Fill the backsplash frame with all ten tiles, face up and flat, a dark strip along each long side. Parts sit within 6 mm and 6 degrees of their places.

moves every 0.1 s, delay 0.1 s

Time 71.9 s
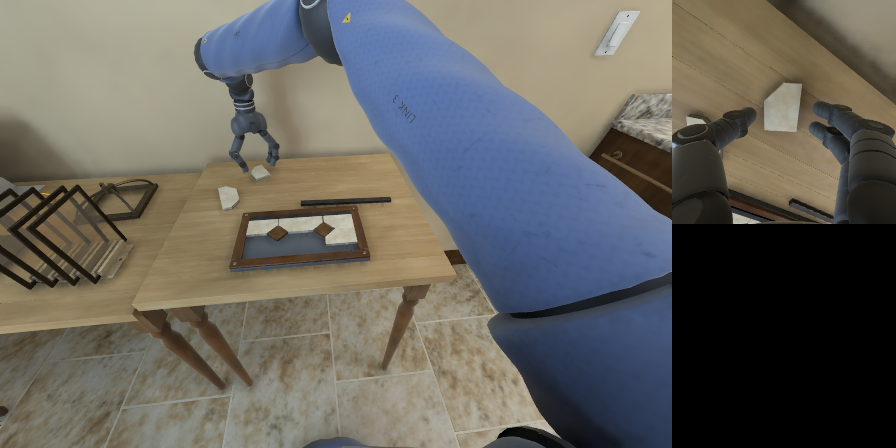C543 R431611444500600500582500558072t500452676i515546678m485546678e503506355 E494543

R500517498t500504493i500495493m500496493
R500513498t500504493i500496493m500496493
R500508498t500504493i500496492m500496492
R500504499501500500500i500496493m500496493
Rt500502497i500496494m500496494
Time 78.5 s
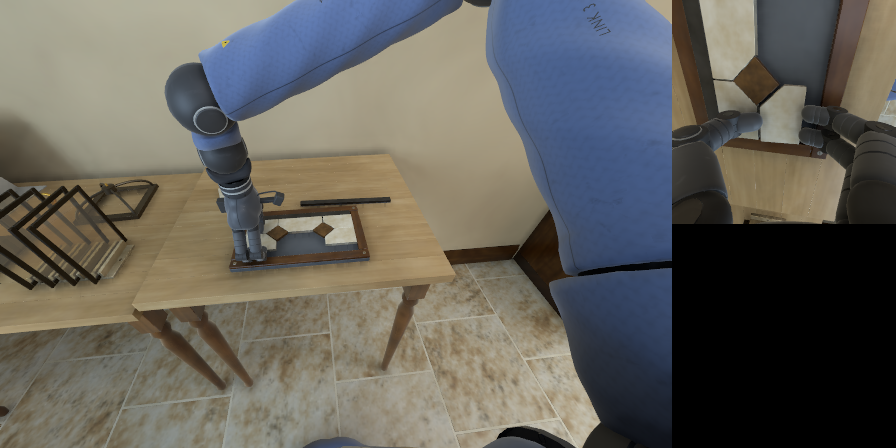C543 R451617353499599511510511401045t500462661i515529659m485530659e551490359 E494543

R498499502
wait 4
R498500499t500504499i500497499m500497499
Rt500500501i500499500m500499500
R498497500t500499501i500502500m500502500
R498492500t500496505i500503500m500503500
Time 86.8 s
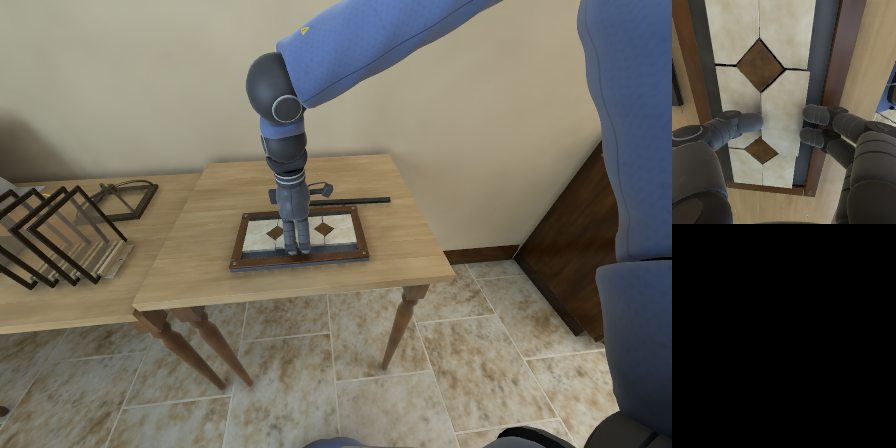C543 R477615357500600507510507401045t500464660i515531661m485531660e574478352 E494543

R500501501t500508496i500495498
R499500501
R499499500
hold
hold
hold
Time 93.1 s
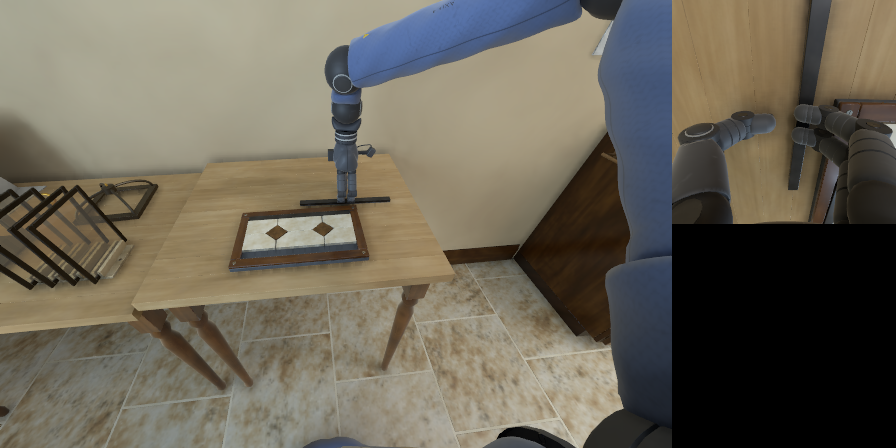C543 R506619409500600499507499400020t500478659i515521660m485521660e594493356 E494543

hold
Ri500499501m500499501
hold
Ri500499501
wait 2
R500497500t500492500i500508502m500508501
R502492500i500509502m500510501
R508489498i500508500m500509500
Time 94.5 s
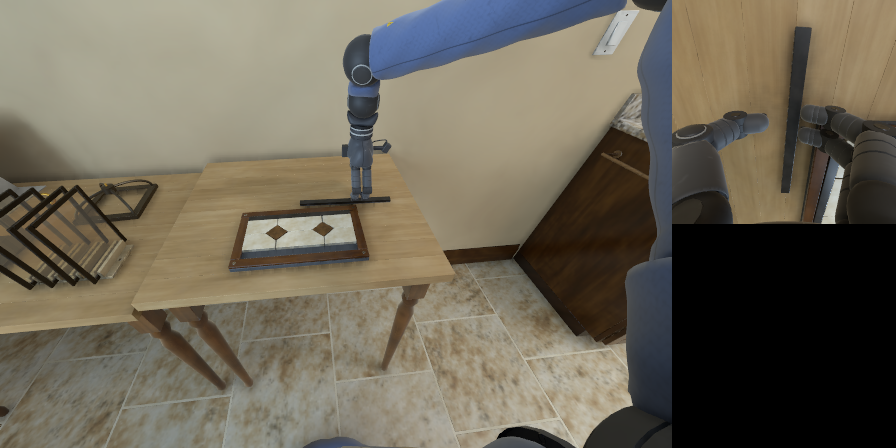C543 R517615406500600500507500400035t500470659i515528660m485528660e604491351 E494543

R512507493e511505498
R506510495
R502510497
R500507499
R499503502
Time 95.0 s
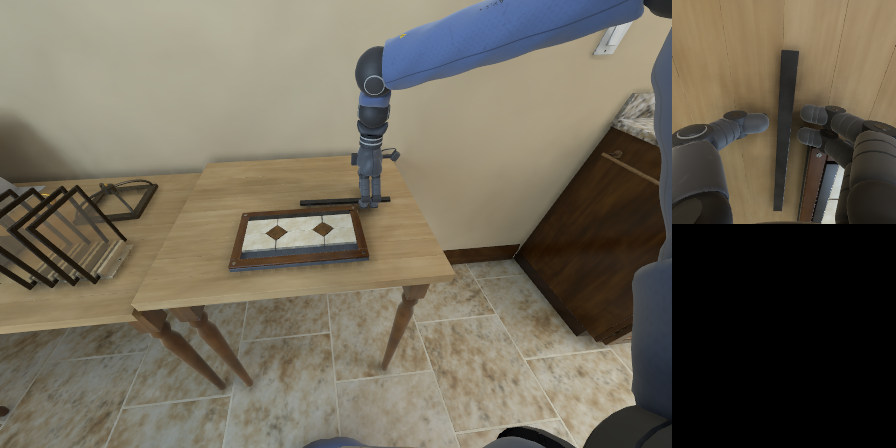C543 R522620403500600500507500400035t500470659i515528660m485528660e609492349 E494543

R498501505
R498500509
R498499512
R498498516
R498498518
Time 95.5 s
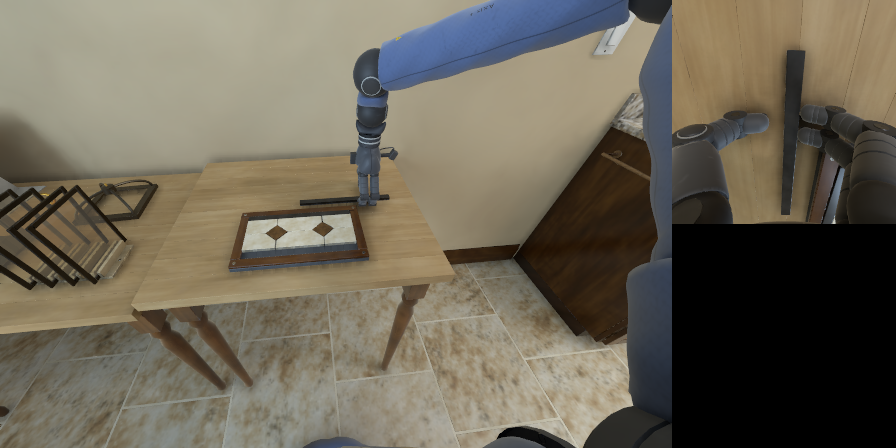C543 R522621408500600500508500400035t500470659i515528660m485528660e607494351 E494543

R498499517
R498498514m500499501e492501504
R499495506501499500500
R499492500501498500500
R498489496501497500500
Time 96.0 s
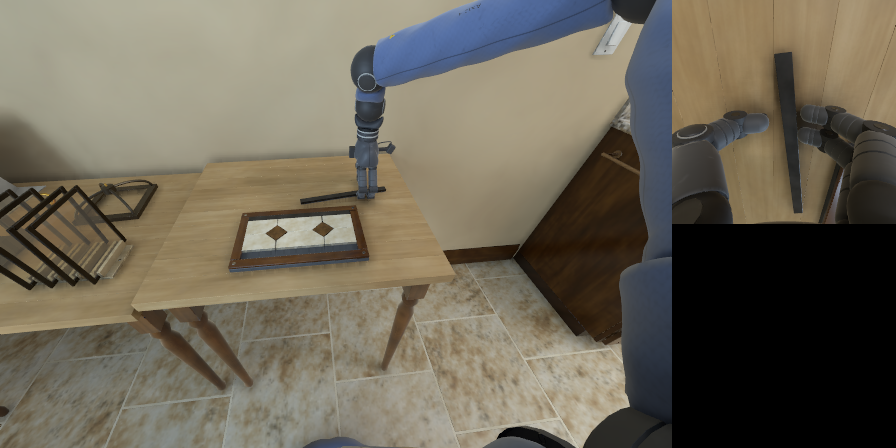C543 R521620415500600500509500400035t500470659i515528660m485528661e603494353 E494543

R494485494500495500500
R485485492500491500500
R477487490500489500500
R473490489500490500500
R474493490500491500500e481494503
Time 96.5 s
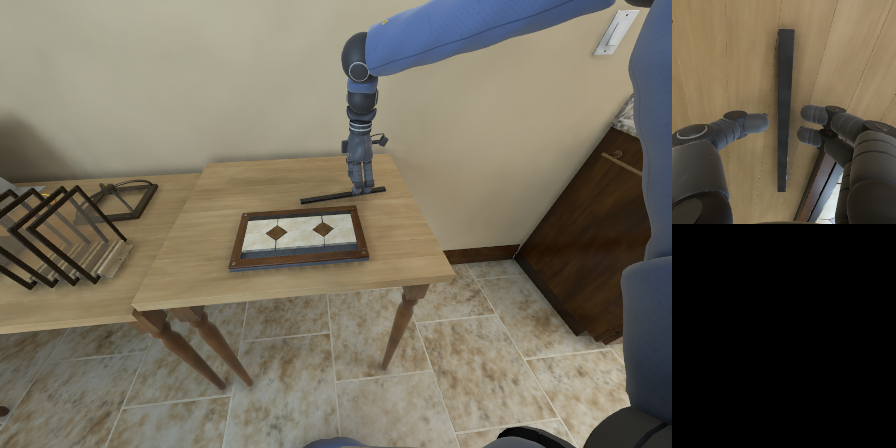C543 R514614412500600500523500403035t500470659i515528660m485528661e600490352 E494543

R480495493500493500500
R487497495500496500500
R494499496500498500500
R498499498
hold
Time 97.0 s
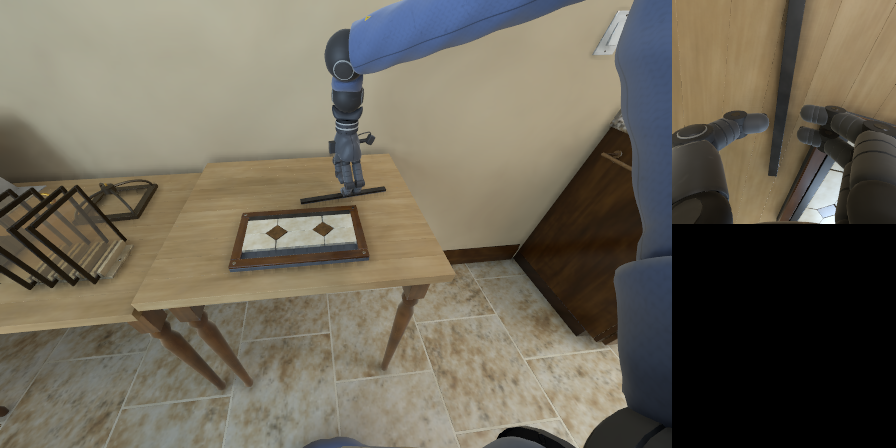C543 R506612409500600500532500405035t500470659i515528660m485528661e594487352 E494543

hold
hold
R498507499500503500500t500505500i500495500m500494500
R498514500500505500500
R498514501500505500500i500495500m500494499
R499511500500503500500t500503500i500495500m500494499
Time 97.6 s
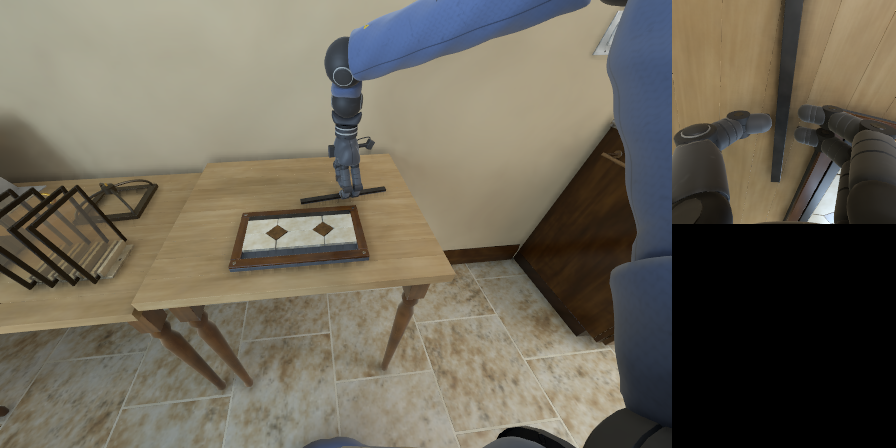C543 R506616409500600500527500404027t500474659i515525660m485523661e593489354 E494543

R499507498i500495500m500494500
R499503498t500503500i500495500m500495500
R499501499t500503500i500495500m500495500
Rt500504500i500495500m500495500
Rt500504500i500495500m500495500
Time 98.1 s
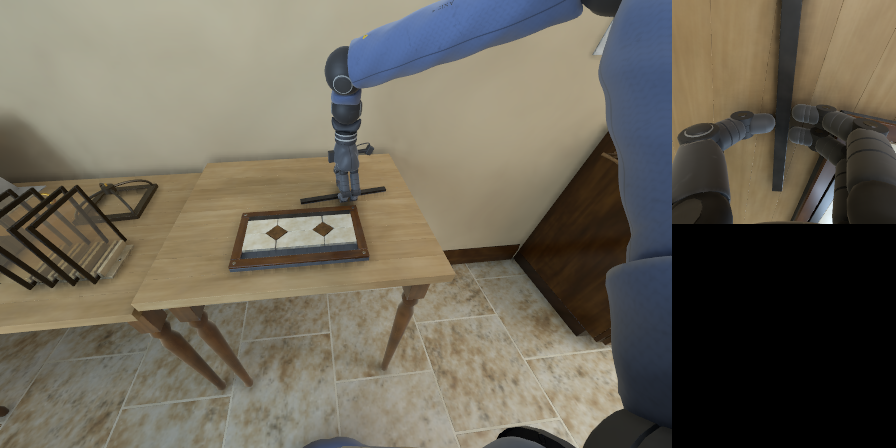C543 R506620409500600500526500403016t500478659i515518660m485516660e593492355 E494543

R499499499t500504500i500495500m500499500
Rt500500499i500495500m500501500
R499499499t500501499i500499499m500499499
R499498499t500503498i500498498m500497498
Ri500498498m500496498
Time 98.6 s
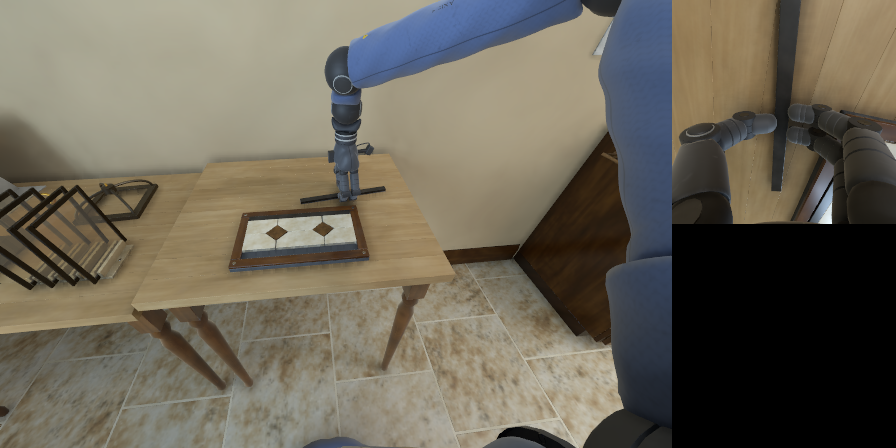C543 R506620409500600500526500403012t500480659i515514661m485514660e593492355 E494543

Rt500504498
Ri500497499m500496499
Rt500505498
Ri500496498m500495498
R500498499t500506497m500494498
hold
R499498499t500507496i500495497m500493497
hold
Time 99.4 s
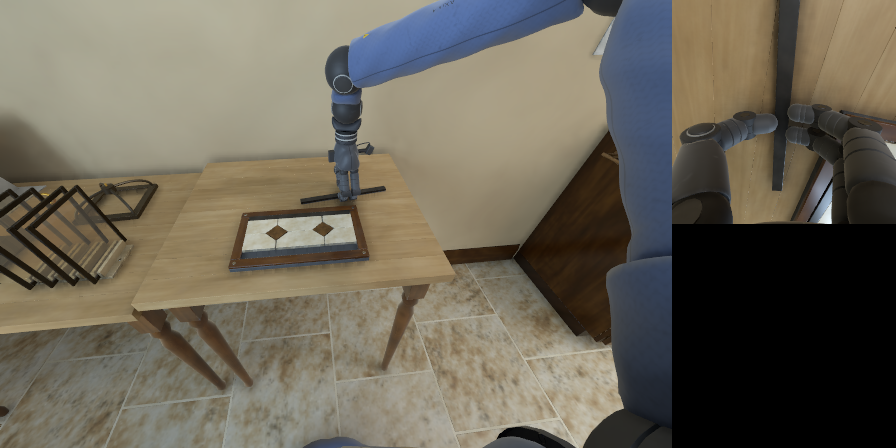C543 R506620409500600500526500403010t500480659i515513660m485513660e594492355 E494543

R498493497
R497484494500501500500
R493477486e500487493
R488475473501502499500
R481478460501503499500
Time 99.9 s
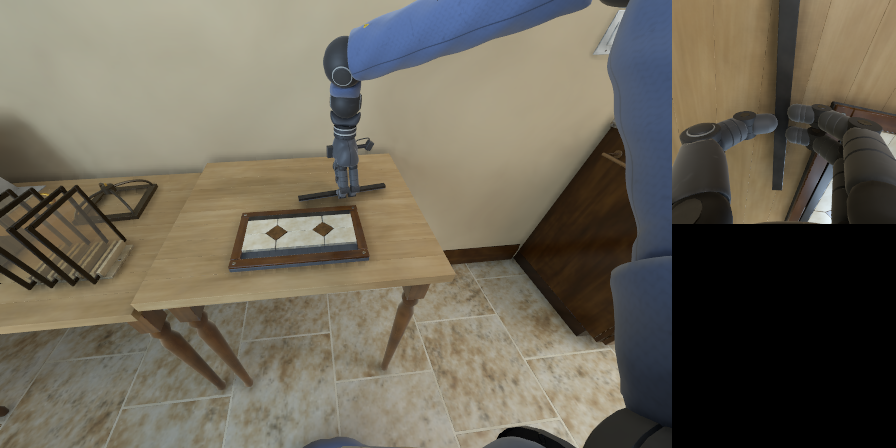C543 R504614406500600500525500403010t500480659i515513660m485513661e594488353 E494543

R476484449500504499500
R473492443500504499500e491492498
R473496442500504499500e487493500
R472498441499504499500e484495502
R472499440499504500500e481496502
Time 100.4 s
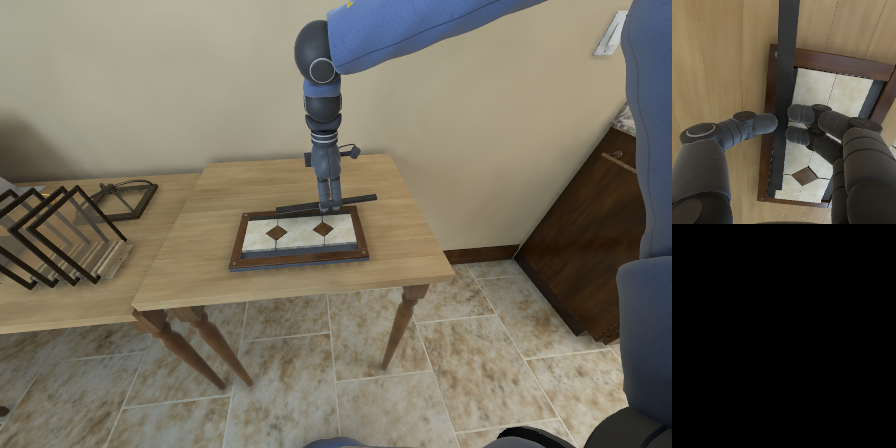C543 R492608379502600502518502402010t500480659i515513660m485513661e590482350 E494543

R474500445499503500500
R478502453499503499500
R482507463499503499500
R487510476
R493508486
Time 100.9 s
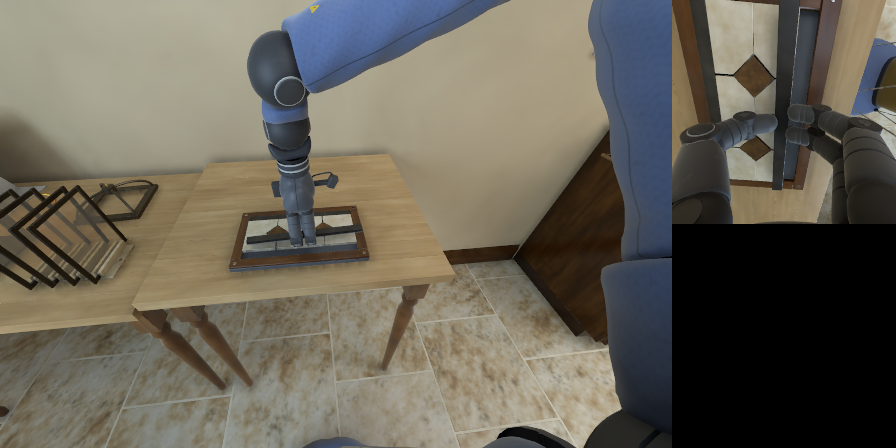C543 R480610352503600502511502401010t500480659i515513660m485513661e578480352 E494543

hold
R499499498
hold
hold
hold
R499500496500500501500
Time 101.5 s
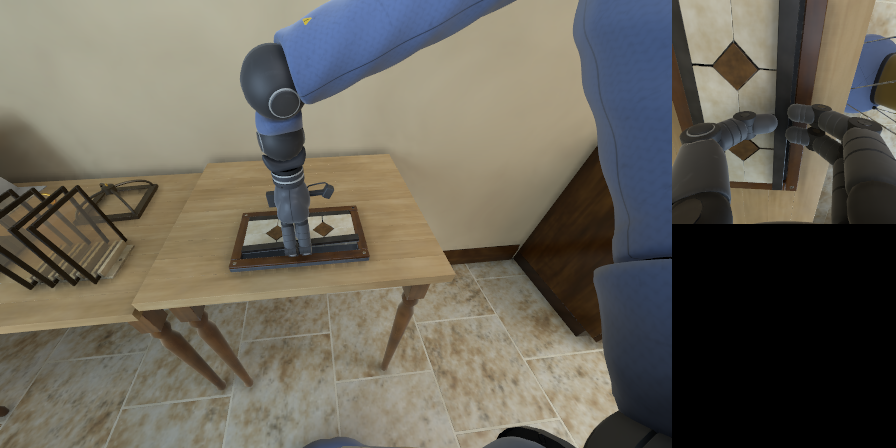C543 R478612349503600501511501401010t500480659i515513660m485513661e576482353 E494543

R500501494i500496499m500492496e503501500
R500502496
R499502498
R499503499
R500503499
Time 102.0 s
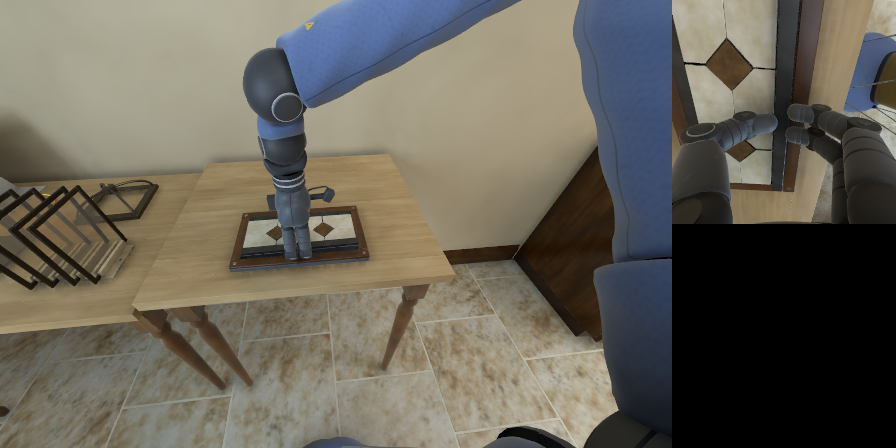C543 R478613348502600501511501401010t500480659i515513661m485513661e576482354 E494543

R499503499
R497503498
R496502498
R497500499
R498499499500500501500
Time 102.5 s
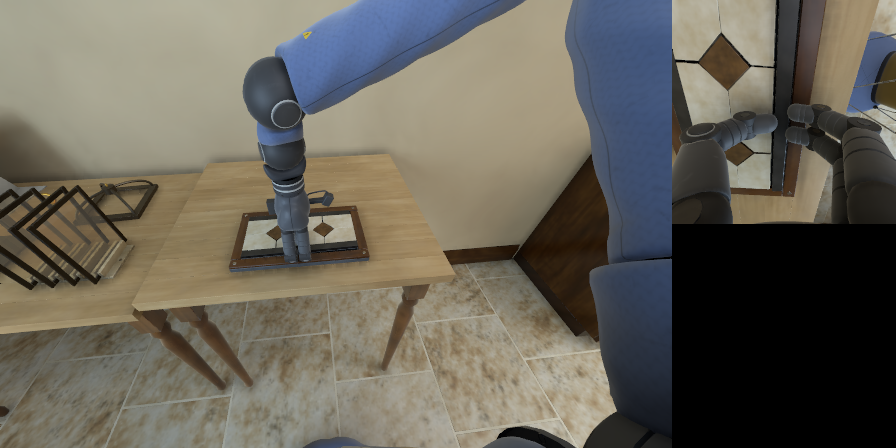C543 R477616347502600501511501401010t500480659i515513661m485513661e575483355 E494543

hold
R499499499500500502500
R500499499
R500499499500500501500
hold
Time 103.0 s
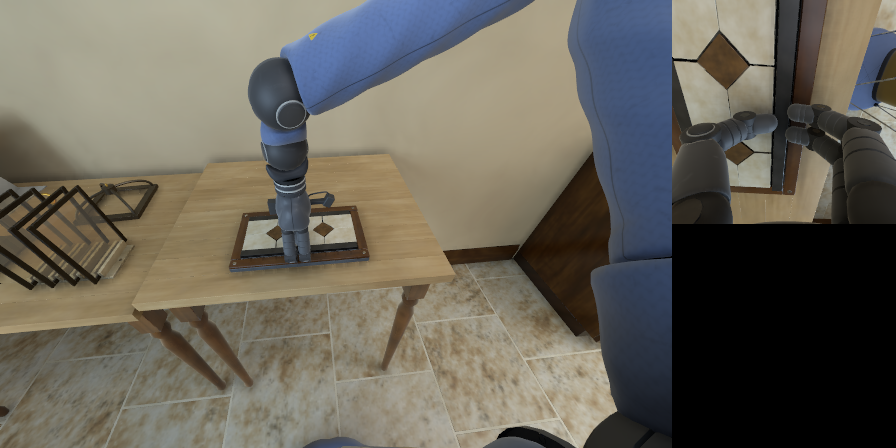C543 R477616347500600501511501401010t500480659i515513661m485513661e577485355 E494543

hold
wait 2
R499499499t500504499i500498499m500496498
Rt500499500i500499500m500499500
R499496499t500498500i500502500m500502500
R499491499t500497499i500503500m500503500
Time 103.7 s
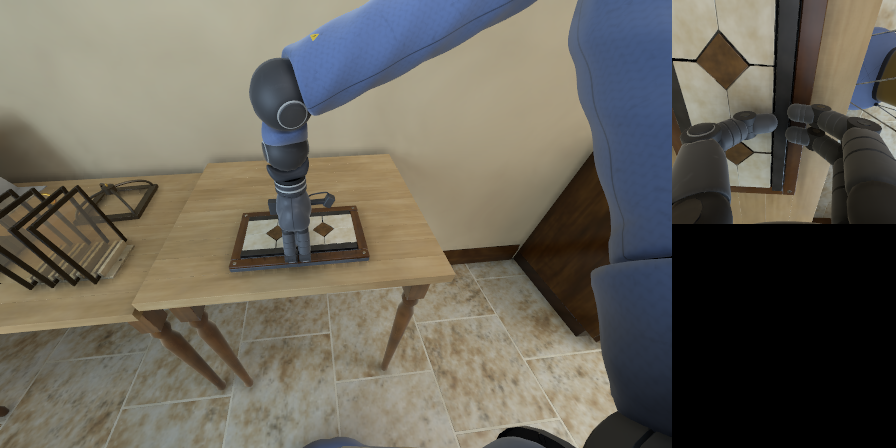C543 R477616347499600501511501401010t500480660i515513661m485513661e577485355 E494543

R498483501501500500500t500493500i500509500m500510500
R497477502502500501500t500487500i500516500m500516500e507486490
R496470504504500503500t500484505i500523506m500523506
R494465506506500505500t500485509i500519508m500519508
R492460510510500507500t500490507
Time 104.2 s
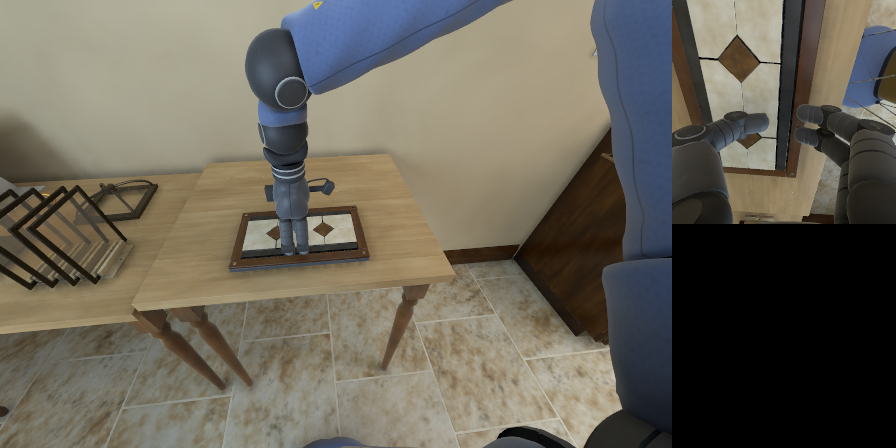C543 R476606349497600504511505401037t500468660i515528662m485528662e581479351 E494543

R490458512513500509500t500495504i500506503m500506503e521481481
R489459512516500512500t500497501i500502501m500502501e524482479
R489460513519501514500t500499501
R490463514521501514500t500500499
R489467513521500514500t500501499
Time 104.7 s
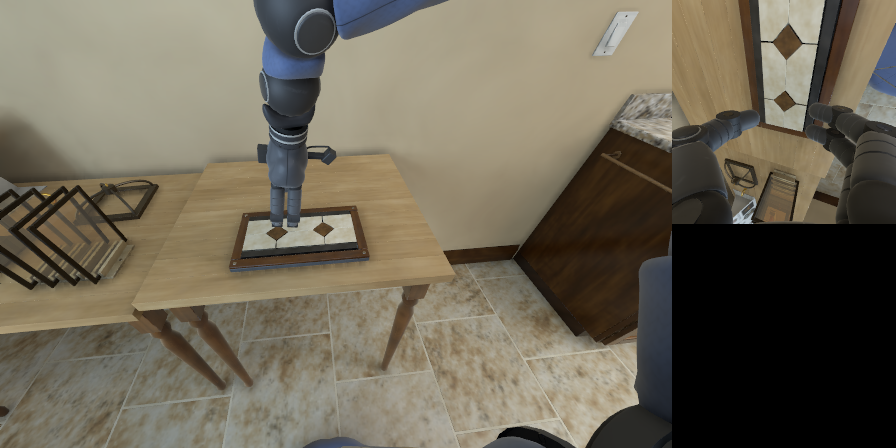C543 R471584356478593530507532406061t500457668i515540669m485540669e592468340 E494543

R490474510518500513500
R493481507514500510500
R496487504510500507500e509501497
R497491502506500505500e507501498
R498495500
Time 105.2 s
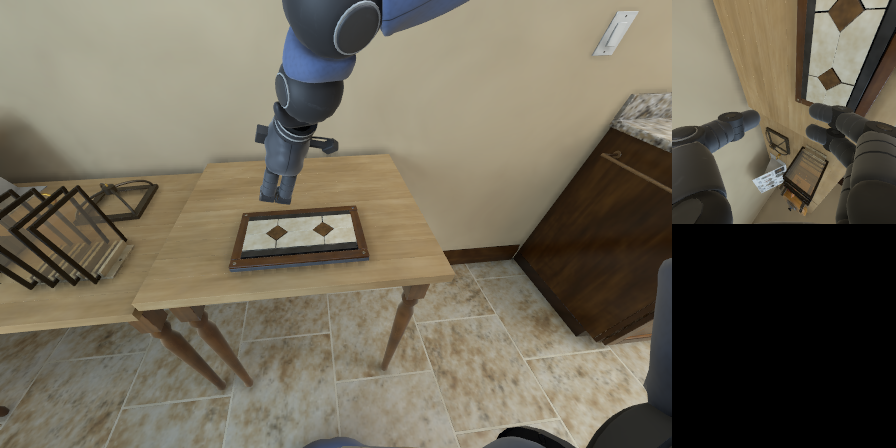C543 R466570363461573555497559419060t500458667i515540669m485540669e598466336 E494543

hold
R499500499501500500500
R499499499
hold
hold
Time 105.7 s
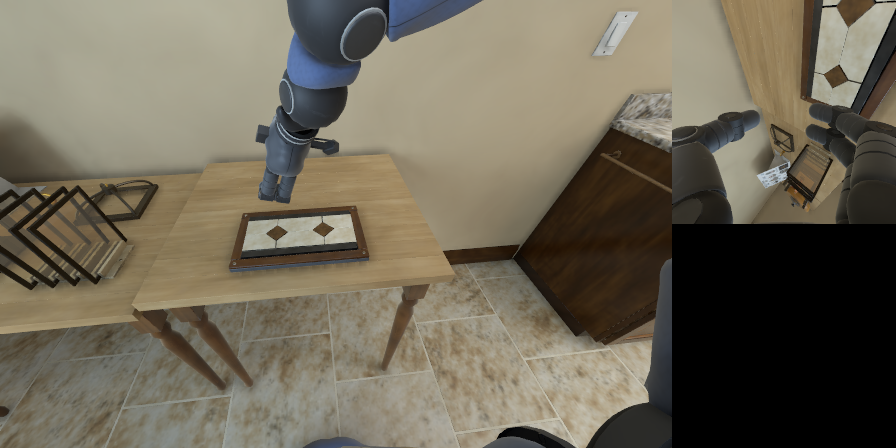C543 R466570363459571557496561421060t500458667i515540669m485540669e598466336 E494543

hold
hold
hold
hold
hold
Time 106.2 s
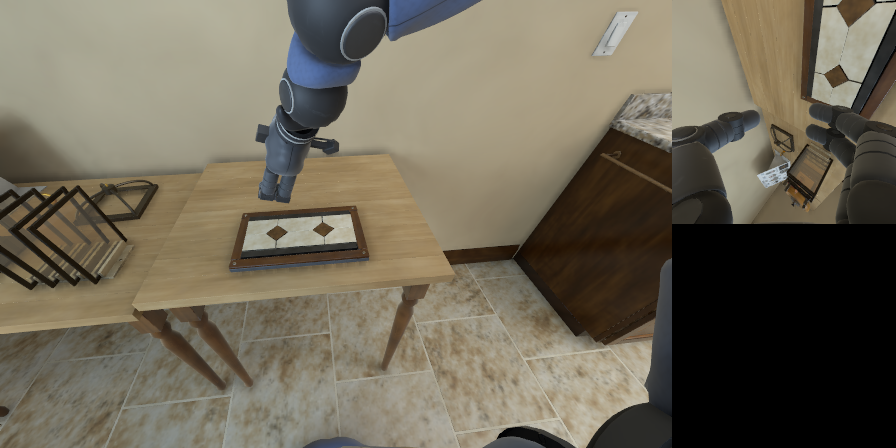C543 R466570363459571557496561421060t500458667i515540669m485540669e598466336 E494543

hold
hold
hold
hold
hold
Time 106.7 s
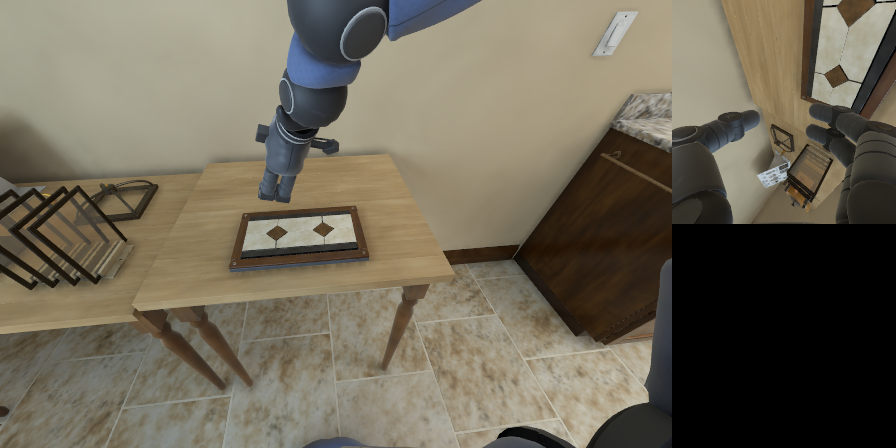C543 R466570363459571557496561421060t500458667i515540669m485540669e598466336 E494543

done
